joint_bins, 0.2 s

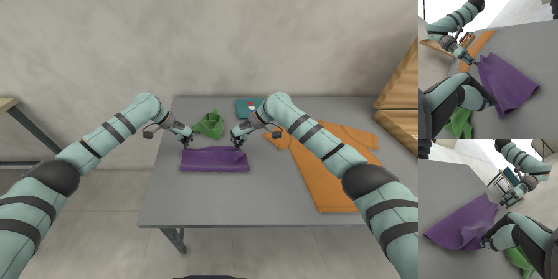R joints 67 38 -39 72 118 -92 -28, 586 -108 51, 1 2 -100, 1 100 2, 0, tips 12 34 105, 15 43 106, 5 38 53. L joints 69 37 -43 71 118 -88 -28, 586 88 50, 0 -3 -100, -2 100 -3, 0, tips 7 -41 102, 16 -34 102, 5 -38 53. Torso joints 188. Base. Head 0 35. Camera 185 0 506, 69 0 -73, 0 -100 0

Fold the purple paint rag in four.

131 133 128 135 132 125 136 1 128 128 128 128 128 128 128 128 128 131 132 128 136 132 125 136 1 127 141 133 126 114 135 128 128 128 128 128 128 128 128 128
